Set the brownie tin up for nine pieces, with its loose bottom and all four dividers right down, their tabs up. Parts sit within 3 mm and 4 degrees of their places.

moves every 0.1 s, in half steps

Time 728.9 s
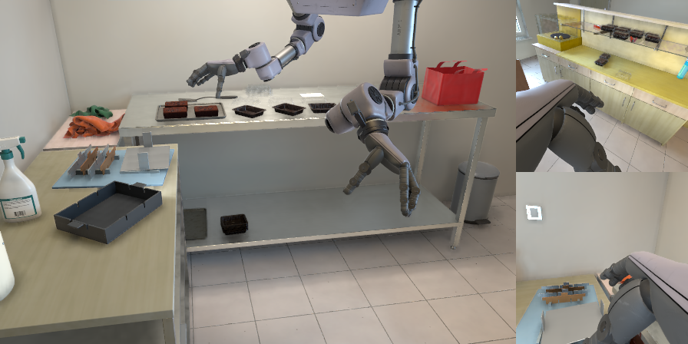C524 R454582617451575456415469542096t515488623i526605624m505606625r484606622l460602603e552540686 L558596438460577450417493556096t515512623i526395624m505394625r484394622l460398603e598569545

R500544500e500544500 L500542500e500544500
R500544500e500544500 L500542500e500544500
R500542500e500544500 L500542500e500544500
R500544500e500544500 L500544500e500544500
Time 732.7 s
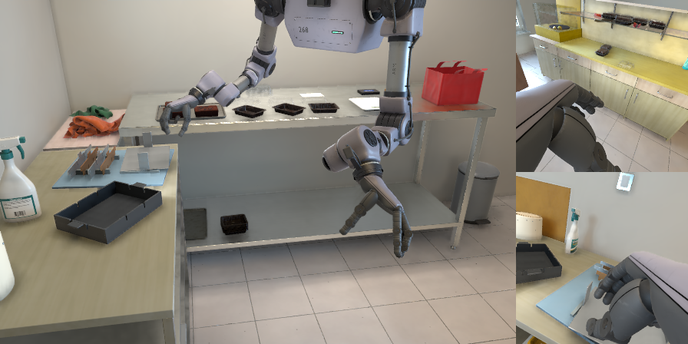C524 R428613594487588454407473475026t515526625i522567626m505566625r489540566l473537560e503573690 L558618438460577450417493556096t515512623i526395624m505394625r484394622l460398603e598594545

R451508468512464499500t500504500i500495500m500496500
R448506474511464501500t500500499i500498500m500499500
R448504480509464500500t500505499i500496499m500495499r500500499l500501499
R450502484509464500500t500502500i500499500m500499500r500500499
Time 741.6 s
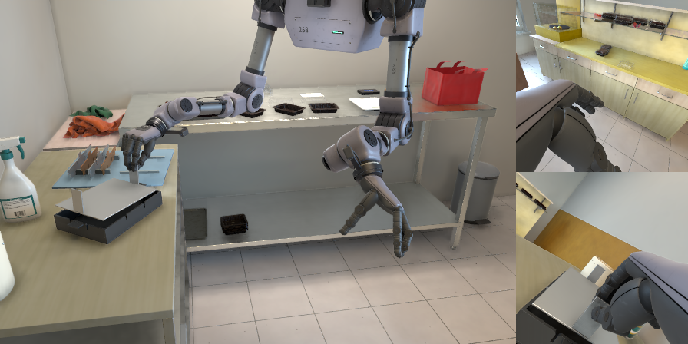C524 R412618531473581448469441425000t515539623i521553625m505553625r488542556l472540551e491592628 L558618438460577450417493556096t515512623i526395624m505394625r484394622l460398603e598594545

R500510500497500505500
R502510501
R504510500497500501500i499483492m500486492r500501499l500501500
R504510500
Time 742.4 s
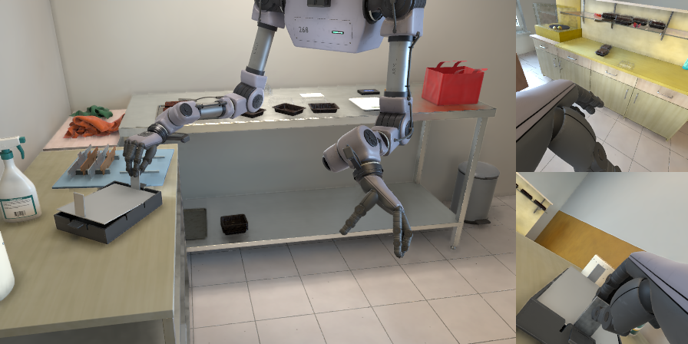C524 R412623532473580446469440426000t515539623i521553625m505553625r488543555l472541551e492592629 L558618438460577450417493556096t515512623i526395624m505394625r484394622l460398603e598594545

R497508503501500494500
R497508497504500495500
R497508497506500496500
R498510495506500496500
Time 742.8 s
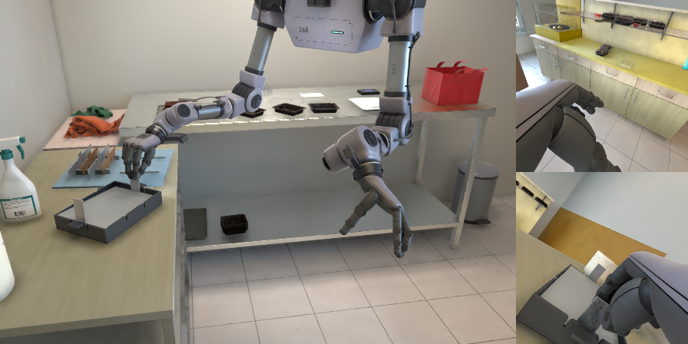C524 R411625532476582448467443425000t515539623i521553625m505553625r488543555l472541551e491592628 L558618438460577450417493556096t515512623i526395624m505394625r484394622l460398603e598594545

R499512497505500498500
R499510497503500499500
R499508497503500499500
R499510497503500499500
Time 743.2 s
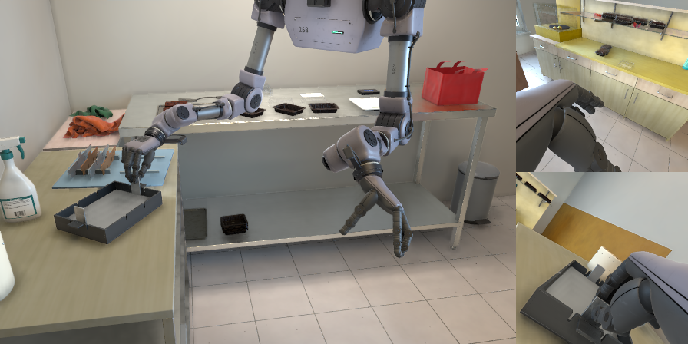C524 R411627531478585452466447423000t515539623i521553625m505553625r488543555l472541551e490592626 L558618438460577450417493556096t515512623i526395624m505394625r484394622l460398603e598594545

R497508497505500498500
R499508497508500497500
R499506497509500495500
R499504497508500497500
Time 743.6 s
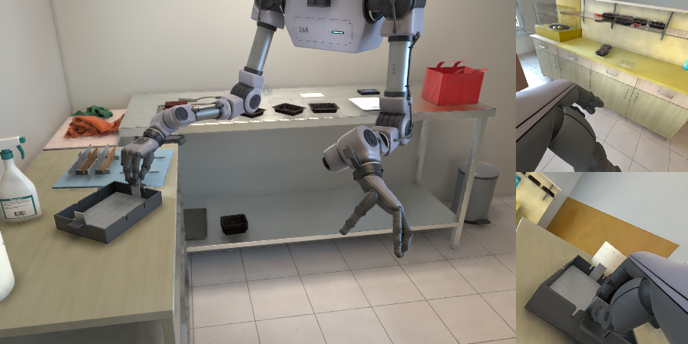C524 R411629531481588457464453419000t515540623i521553625m505553625r488543555l472541551e490591624 L558618438460577450417493556096t515512623i526395624m505394625r484394622l460398603e598594545

hold
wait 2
R501500503500500500500t502513495i499491497m500493496
Rt500499500i500499500m500499500
R501498503i500501500m500501500
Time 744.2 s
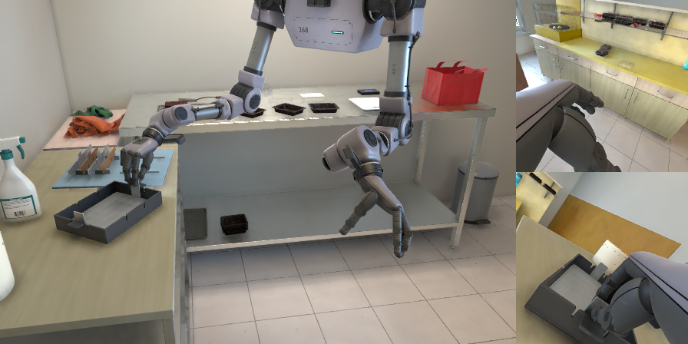C524 R411629531481589458464454419000t515539623i521554626m505554625r488543555l472541551e489591623 L558618438460577450417493556096t515512623i526395624m505394625r484394622l460398603e598594545

R500498500
R500498500t500499500i500500499m500501499
Ri500501500
R500498500t500495500i500505500m500505500r500500501
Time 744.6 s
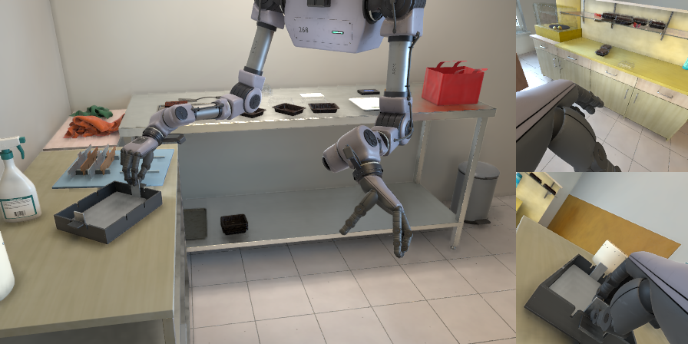C524 R411629531481589458464454419004t515537623i521555625m505555625r488543555l472541551e489591623 L558618438460577450417493556096t515512623i526395624m505394625r484394622l460398603e598594545

Rt500494500i501507499m500506500r500498505l500498504
Rt500495501i500505500r500499505l500499504
Rr500499505l500499504
R500498500t500499501i500500501m500499500r500499507l500498506
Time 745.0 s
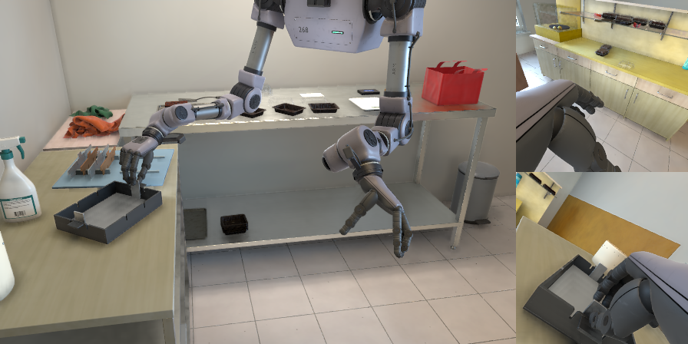C524 R411628531480589458464454419013t515533623i522562625m505561625r488542560l473539554e489591623 L558618438460577450417493556096t515512623i526395624m505394625r484394622l460398603e598594545

R500488500t500502501i500496500m500497501
R499472502t500505499i500496499m500498499r500499502l500499502
R490452513499506497500t501515495i499492497m500494497r500500497l500501498
R478444527499514493500t502519493i499491496m500492496r500500497l500500497
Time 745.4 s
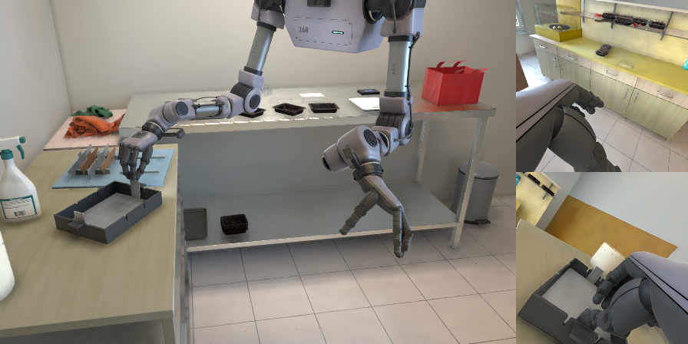C524 R410623532481589458463454419003t515539623i521557624m505558624r489540565l473538558e489591624 L558618438460577450417493556096t515512623i526395624m505394625r484394622l460398603e598594545

R464458545500524491500t500496501i500502501m500502501r500500501l500500501
R452478557499530488500t500493502i500503501m500504502r500500501l500500501
R445492565498534486500t500494502i500501501r500500499l500500499
R445498567498534486500t500503499i500497499m500498499r500500497
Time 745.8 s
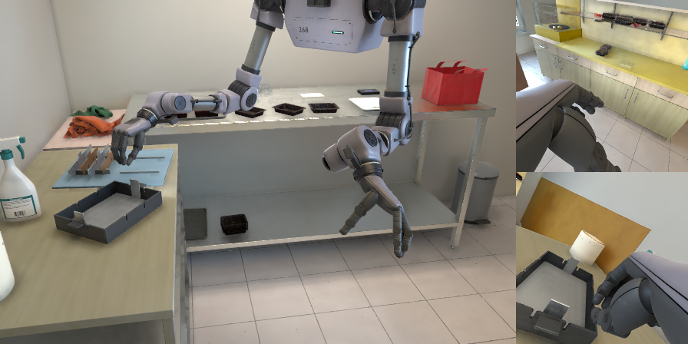C524 R401617543480590461444457429004t516538623i521557625m505558624r489540564l473538558e486591631 L558618438460577450417493556096t515512623i526395624m505394625r484394622l460398603e598594545

R446500568498536486500t501509497i500495498m500495498r500500497l500500498
R446500568497536488500t501508498i500496499m500496499r500500497l500500498
R447500566497536488500t500504499i500498500r500500497l500500498
R445500567500536487500t500499501i500499500m500501501l500500498
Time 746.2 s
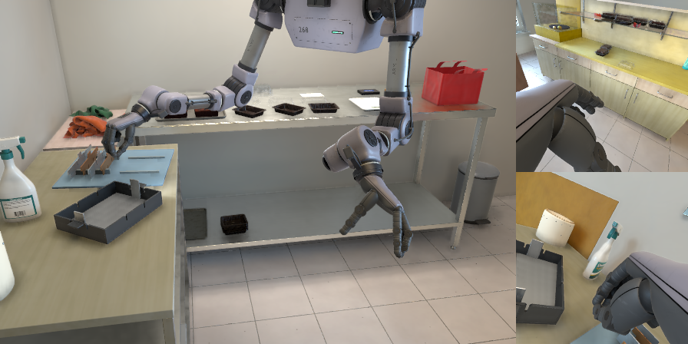C524 R390617557480591464424462447000t516544621i521555624m505554623r489540560l473538555e481589639 L558618438460577450417493556096t515512623i526395624m505394625r484394622l460398603e599594545

R445500567500536487500t499492503i500504501m500504502r500500506l500500505
R445500567498534486500m500504502r500499506l500500505
R445500567497534488500r500500505
R445500567498536486500r500500502
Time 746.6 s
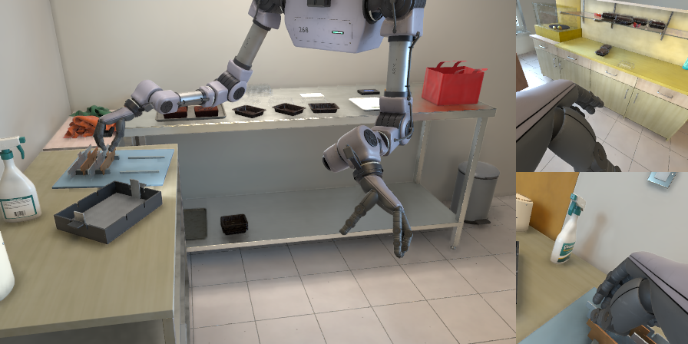C524 R381617570481593467412469465006t515537624i521558625m505558625r489540565l473538559e475585644 L558618438460577450417493556096t515512623i526395624m505394625r484394622l460398603e599594545

R445500565500536487500t500499500
R446502563500534487500
R450512560499532488500
R459520551498528490500
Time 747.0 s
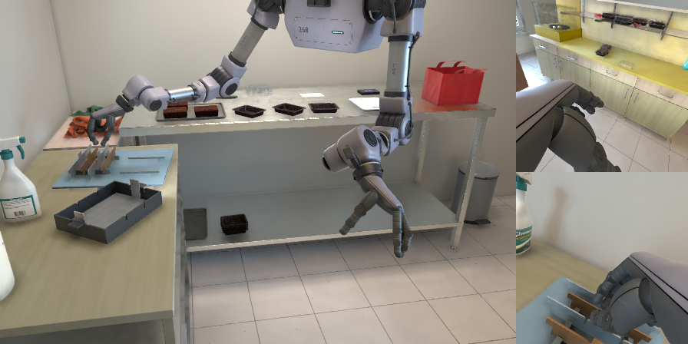C524 R368618585482594471403479491007t515536624i521559625m505558625r489540566l473538559e469582647 L558618438460577450417493556096t515512623i526395624m505394625r484394622l460398603e598594545

R472526536499518493500
R485528517502510496500
R495520506
hold
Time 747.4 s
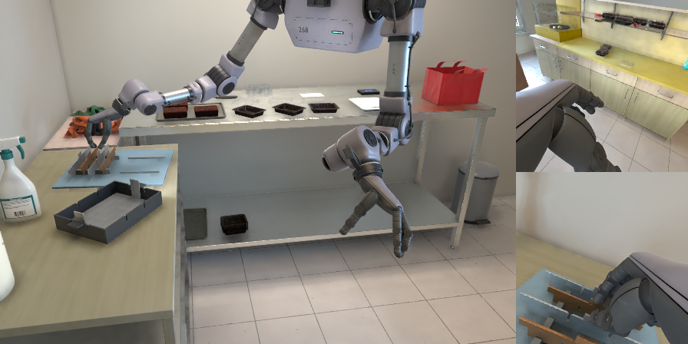C524 R364623590483595472402483500007t515536624i521559625m505558625r489540566l473538559e467581645 L558618438460577450417493556096t515512623i526395624m505394625r484394622l460398603e598594545

hold
hold
R501510498
R503518499
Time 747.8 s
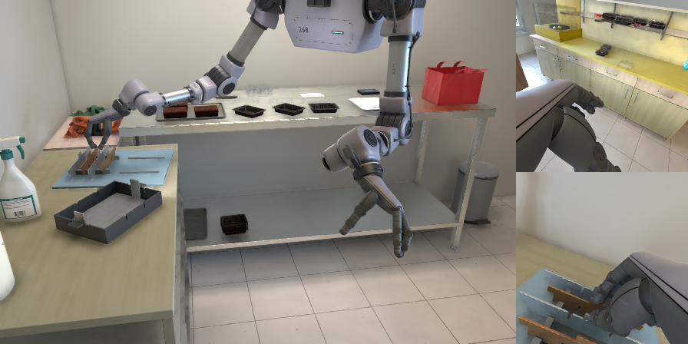C524 R364624590483595473402482500007t515536624i521559625m505558625r489540566l473538559e467581645 L558618438460577450417493556096t515512623i526395624m505394625r484394622l460398603e598594545

R503524499
R500524500
R500522500497500501500
R500518500
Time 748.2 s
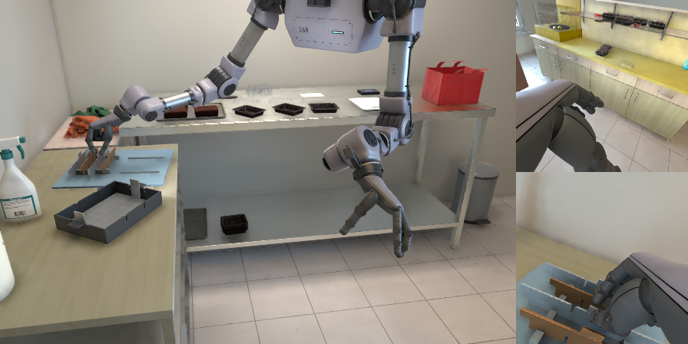C524 R364628590483595473402482500007t515536624i521559625m505558625r489540566l473538559e468582643 L558618438460577450417493556096t515512623i526395624m505394625r484394622l460398603e598594545

R502512501500500500500
hold
hold
Rt500502500i500499500m500499500
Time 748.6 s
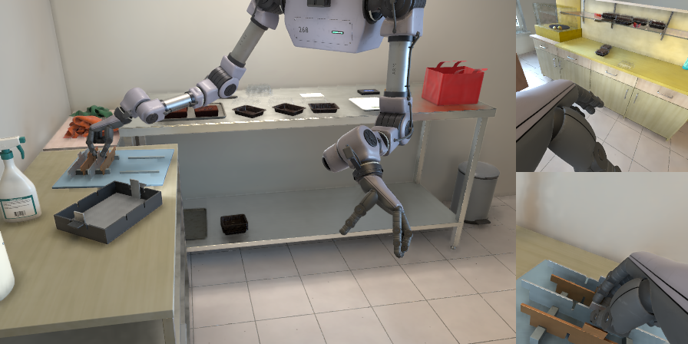C524 R365630590483594472402482500007t515536624i521559625m505558625r489540566l473538559e468582643 L558618438460577450417493556096t515512623i526395624m505394625r484394622l460398603e598594545

Rt500505500i500496500m500495500
Ri500495500
Rt500505500i500495500m500495500
Rt500501500i500496500m500499500
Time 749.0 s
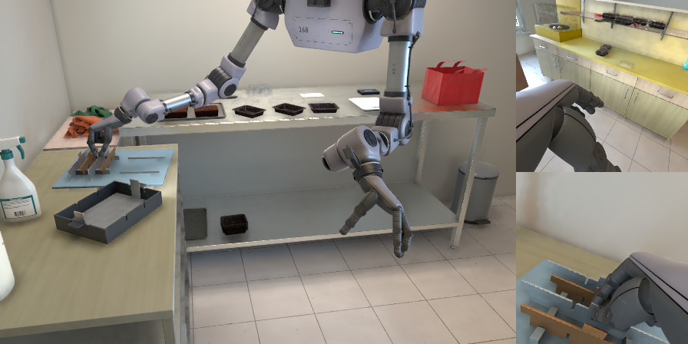C524 R365630589483594472402482500000t515539625i521554626m505554626r489540566l473538559e468582643 L558618438460577450417493556096t515512623i526395624m505394625r484394622l460398603e598594545

Rt501508497i500497499m500496498r500500499l500500499
R500502500t502517493i500494496m500493495r500500497l500500497
Rt503522490i499491495m500490494
Rr500500497l500500498
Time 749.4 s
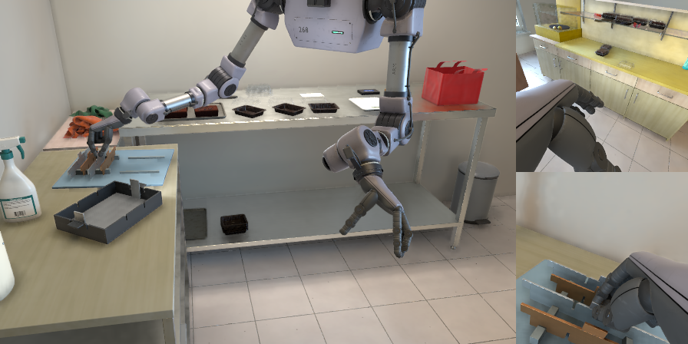C524 R365630590483594472402482500000t515542624i521554625m505554625r489540563l473538557e468582643 L558618438460577450417493556096t515512623i526395624m505394625r484394622l460398603e598594545

R500496500t503519492i499490496r500500497l500500498
R500488500r500500497l500500498
R500474500r500500497l500500498
R497456501
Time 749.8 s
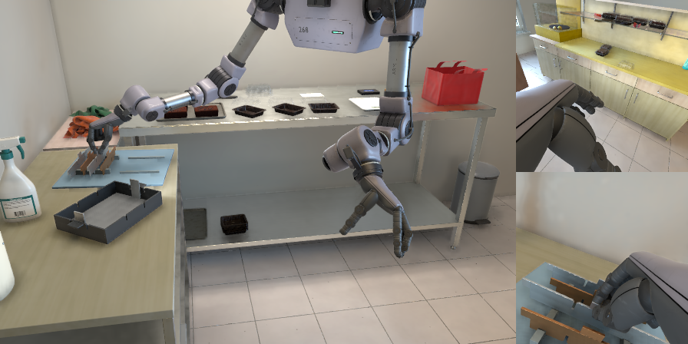C524 R365628590483594472402482500000t515542624i521554625m505554625r489540560l473538554e468582644 L558618438460577450417493556096t515512623i526395624m505394625r484394622l460398603e598594545

R498440499r500501497l500501498
R498434499
R500436500
R500448500r500501499l500501498
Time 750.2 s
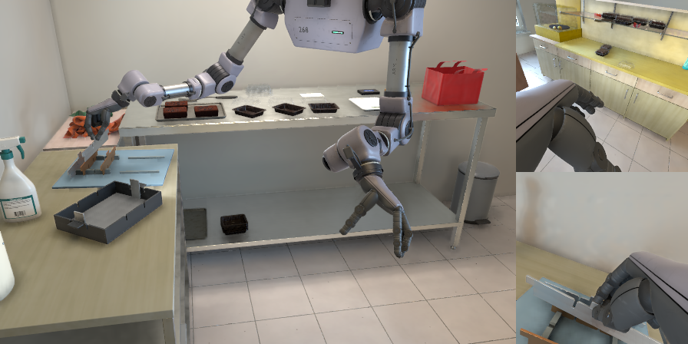C524 R365614590482594472402482500000t515541624i521554625m505553625r488541557l473539552e466579648 L558618438460577450417493556096t515512623i526395624m505394625r484394622l460398603e598594545

R500466500
R500484500
Rr500502499l500501500
hold
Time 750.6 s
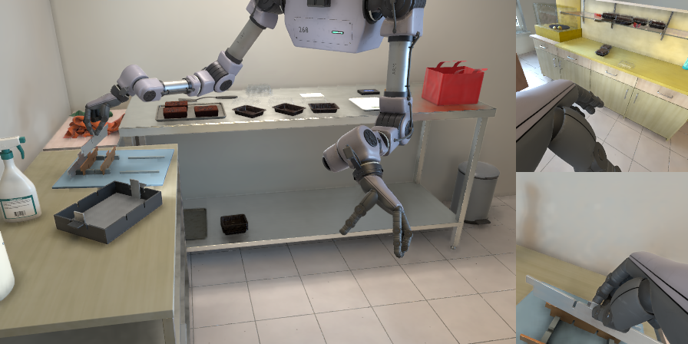C524 R365611590483594472402482500000t515541624i521554625m505553625r488543556l472540551e465578650 L558618438460577450417493556096t515512623i526395624m505394625r484394622l460398603e598594545

hold
B504503504
R500498500 B512512514
B523523527
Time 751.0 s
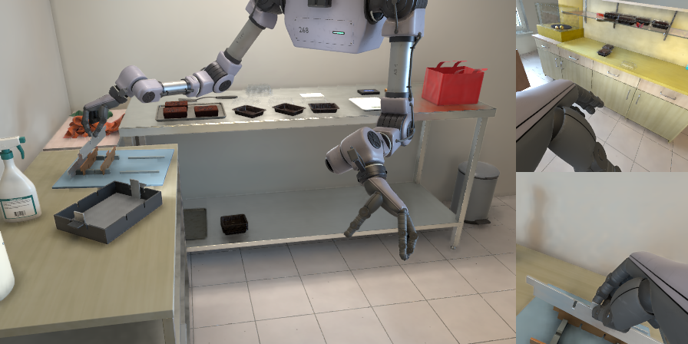C524 R365611582483595472402482497000t515541624i521554625m505553625r488543556l472540551e464578646 L562619435461577449416493554096t515512623i526395624m505394625r484394622l460398603e599594543

B531532538
B533535541
B528529534
B518518521
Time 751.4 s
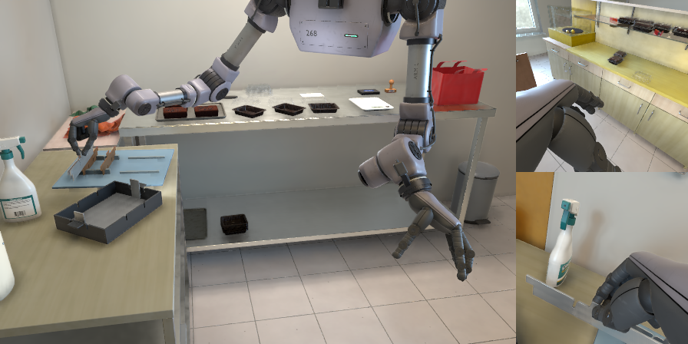C524 R371611542487594470402482487000t515541624i521554625m505553625r488543556l472540551e462578617 L582618417467576445411493545096t515512623i526395624m505394625r484394622l460398603e608594530

hold
hold
hold
hold
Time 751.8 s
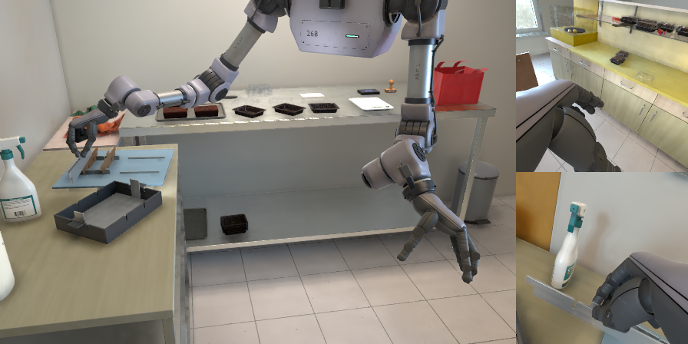C524 R371611541487595470403482487000t515541624i521554625m505553625r488543556l472540551e462578614 L583619417467577445411493544096t515512623i526395624m505394625r484394622l460398603e609594528

hold
hold
hold
R507500490500506500500
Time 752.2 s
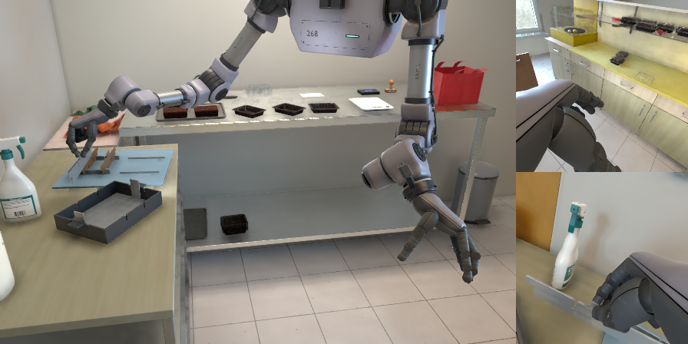C524 R371611541486594470403482487000t515541624i521554625m505553625r488543556l472540551e462578614 L583618417467577445410493544096t515512623i526395624m505394625r484394622l460398603e609594528

R517500477500512500500
R530502459499522497500
R539504445499528497500
R546506433499534497500
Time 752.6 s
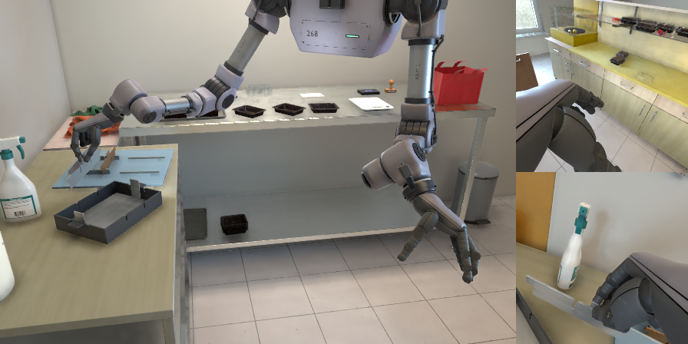C524 R377612532483595472401483503000t515541624i521554625m505553625r488543556l472540551e468583603 L583618417467577445410493544096t515512623i526395624m505394625r484394622l460398603e609594528

R551506429501538498500
R552504427502540496500
R552506427500538496500
R550512431499536497500
